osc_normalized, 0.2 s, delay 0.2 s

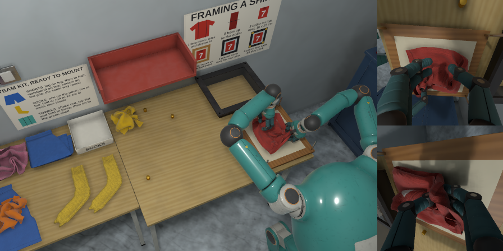R 452 -70 53, 41 0 -91, -91 -2 -41, 1, tips 0 -9 143, 12 9 145, -12 9 145. L 517 58 130, -1 1 -100, 100 0 -1, 30, tips 0 24 146, 12 -23 147, -12 -23 147. Base. Camera -243 817 1491, 53 -25 -81, -41 -91 1

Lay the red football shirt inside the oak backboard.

[0.000, 0.000, 0.000, 0.000, 0.000, 0.000, 1.00, 0.000, 0.000, 0.000, 0.000, 0.000, 0.000, 0.000, 0.000, 0.000, 0.038, -0.058, -0.038, 0.000, 0.000, 0.000, 0.47, 0.000, 0.011, 0.000, 0.000, -0.010, -0.001, 0.000, -0.012, 0.000, 0.000, 0.000, 0.000]
